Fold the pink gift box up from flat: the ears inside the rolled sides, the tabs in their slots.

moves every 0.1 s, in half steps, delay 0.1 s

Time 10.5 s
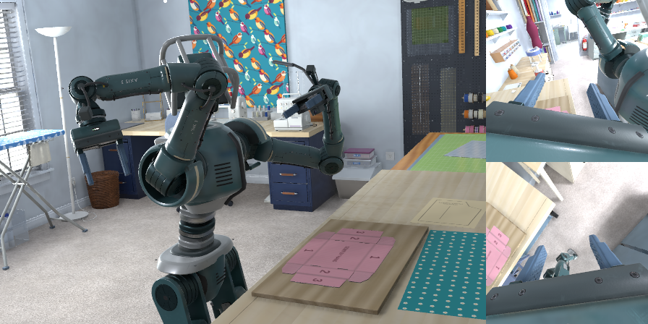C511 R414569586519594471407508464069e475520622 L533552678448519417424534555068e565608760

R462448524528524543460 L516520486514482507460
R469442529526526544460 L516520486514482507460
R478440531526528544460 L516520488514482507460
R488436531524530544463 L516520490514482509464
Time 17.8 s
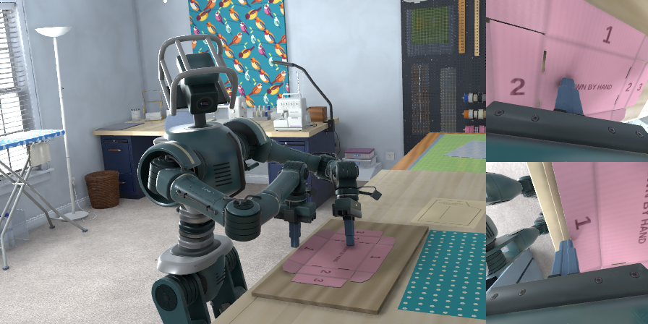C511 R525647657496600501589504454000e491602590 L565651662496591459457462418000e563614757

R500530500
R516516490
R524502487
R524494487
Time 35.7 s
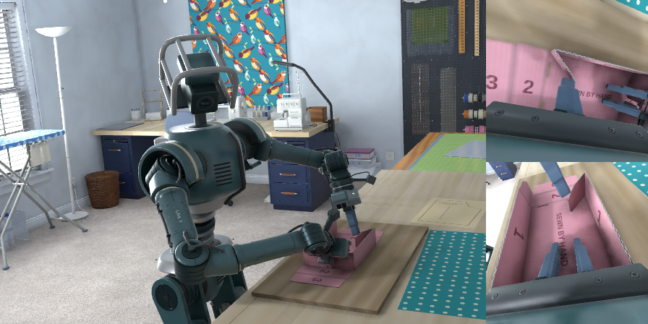C511 R555649641541553574588497453024e459623581 L569642663518594470454481413000e566608752

L466476562499502506500e496484560
L464486571500502508500
L465494575500500508500
L465502575500500508500
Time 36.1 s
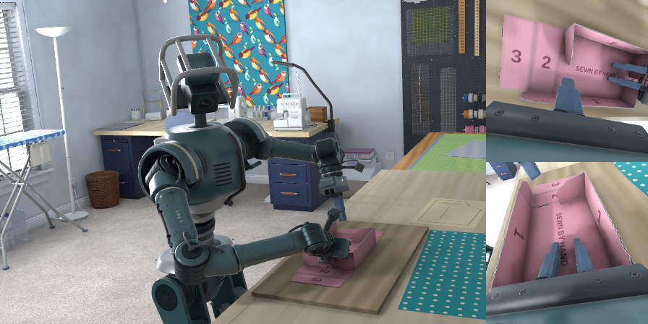C511 R555649641541553574588497453024e459623581 L561635676513594468454477414000e565605764

L466512571500502508500
L472520561500502508500
L487538534500502508500
L505548505499502506500
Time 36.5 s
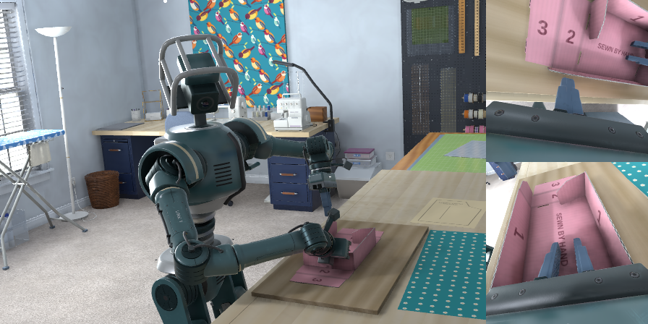C511 R555649641541553574588497453024e459623581 L553637692508594467455474415000e559604781

L526542488
L541526479
L546512466
L541504452
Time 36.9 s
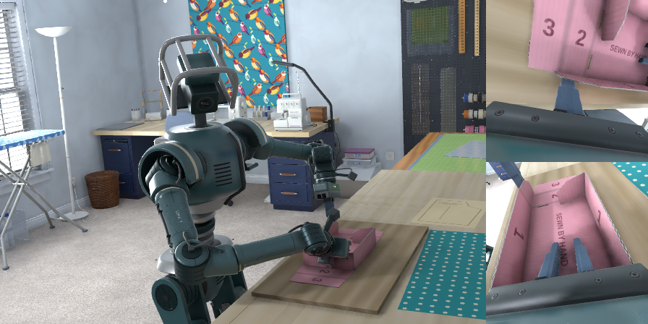C511 R555649641541553574588497453024e459623581 L557645691505594467455472415000e557607783

L526502441
L510502434
L493502438
L479500447
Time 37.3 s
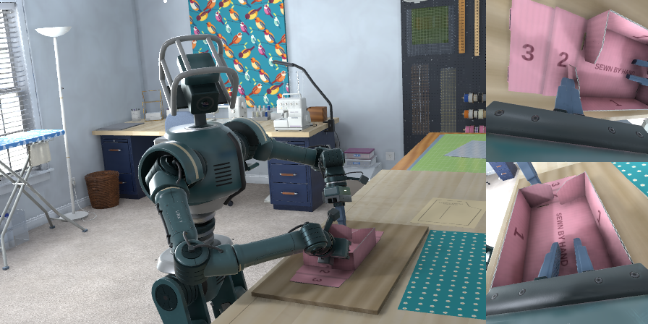C511 R555649641541553574588497453024e459623581 L563646679505594467455473415000e562610770

L471500461
L476498474
L500480490504500501500
L528462504511500502500
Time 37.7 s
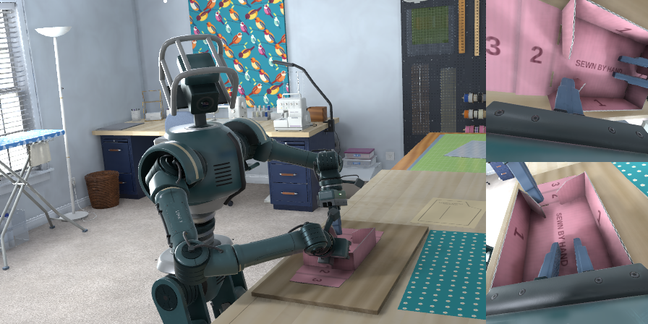C511 R555649641541553574588497453024e459623581 L557645671505594467455473415000e564612761

L544460525515500503500
L550468544517502503500
L556484560519502502500
L557500566519502502500
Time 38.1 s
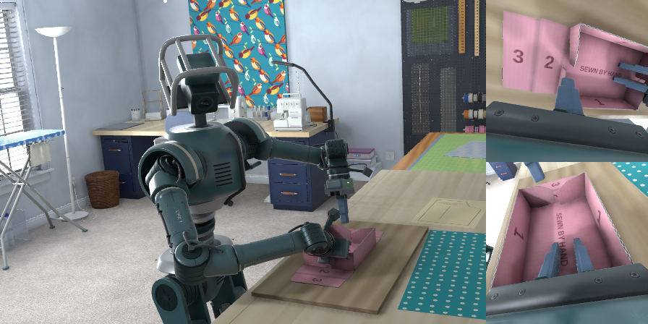C511 R555649641541553574588497453024e459623581 L565637676504597477455481413000e566606760

L557516567519502502500
L555526564520500500500e495486532
L545540558518500500500
L535548550516502501500
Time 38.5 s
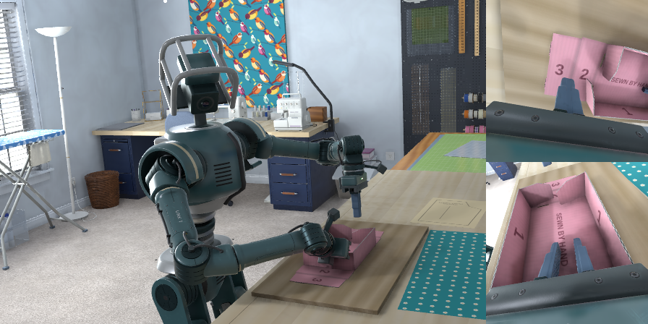C511 R555649641541553574588497453024e459623581 L577639691502600491454493411000e565602768

L524550538515502501500
L518546527513500501500
L509542514508500500500
L505534503
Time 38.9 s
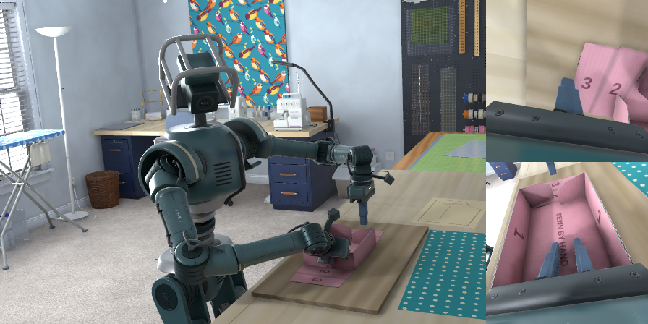C511 R555649641541553574588497453024e459623581 L582649700501600502453502412000e563604771

L502522498
hold
hold
L495512485
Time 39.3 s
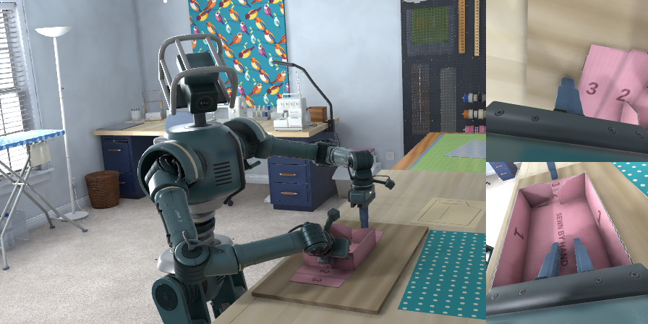C511 R555649641541553574588497453024e459623581 L583652701502600503453503412000e563605771

L488506474
L486498474
L493490487
L496476489
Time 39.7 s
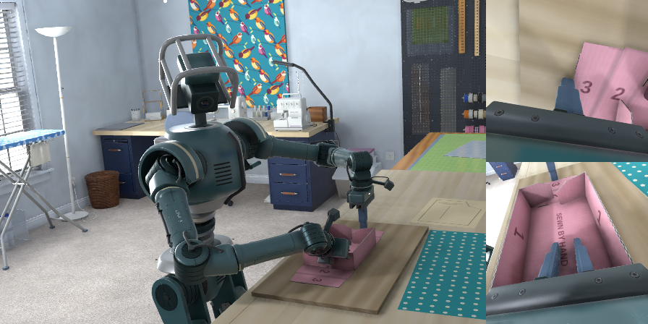C511 R555649641541553574588497453024e459623581 L581652699502600504454505412000e564605769

L493466485
L490464480
L490472480
L503504503
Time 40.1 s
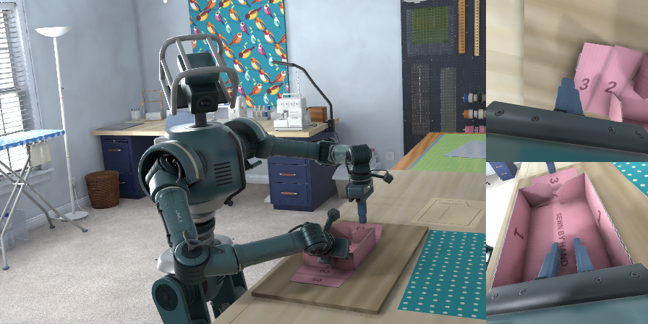C511 R555649641541553574588497453024e459623581 L581645697502600504454504411000e565603767

L516538529
L515548523
L504538501
R495532503 L495520485
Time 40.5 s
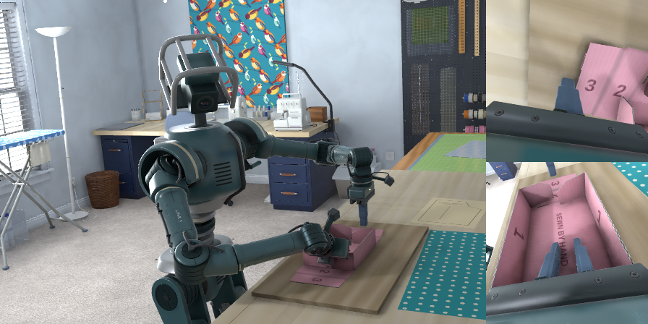C511 R555649641541553574588497453024e459623581 L582650701502600503453503412000e563604771

L491504479497500503500
L491494479480500512500
L497480484465500520500
L493466479458500521500
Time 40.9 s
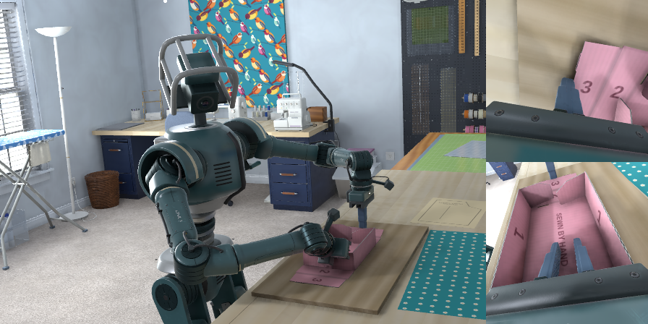C511 R555649641541553574588497453024e459623581 L581652699498600498454497411000e563606771

L490464472459500521500
L487480468472500514500
L487502468487500507500
L487514470495502503500
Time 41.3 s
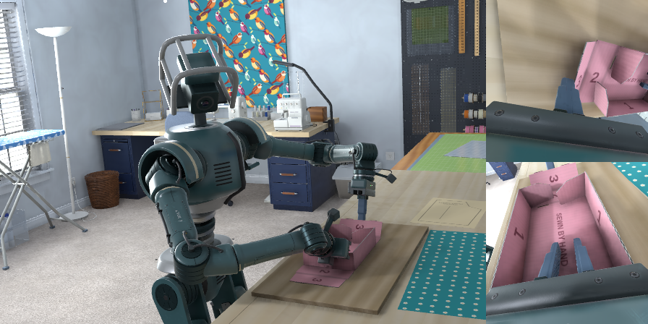C511 R555649641541553574588497453024e459623581 L579645694485595471456467416000e560606778

L490516473497502503500
L491504479493500504500
L494490481489498504514
L492478481488498503500
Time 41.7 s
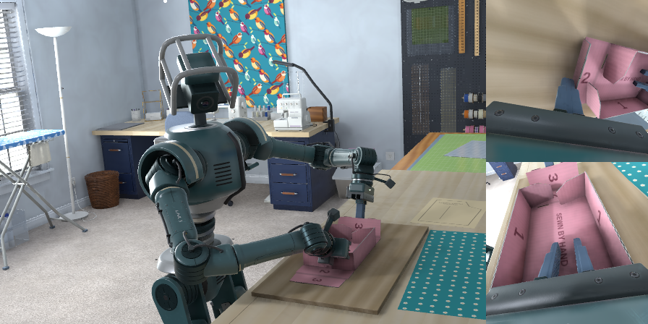C511 R555649641541553574588497453024e459623581 L576647689483593467457463418000e560608776

L490468473485496497526
L492466471483492489500
L493472469484490485511
L491480459488490482500
